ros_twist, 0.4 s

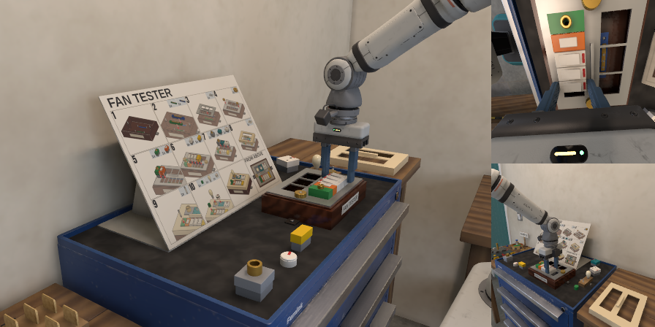R 459 -29 68, 0 0 -100, 100 9 0, 49. Camera 48 828 389, 59 -75 -30, -78 -62 1

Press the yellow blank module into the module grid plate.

twist: {linear: {x: 0.000, y: 0.000, z: 0.011}, angular: {x: 0.00, y: 0.00, z: 0.00}}
gripper: {position: 0.054}
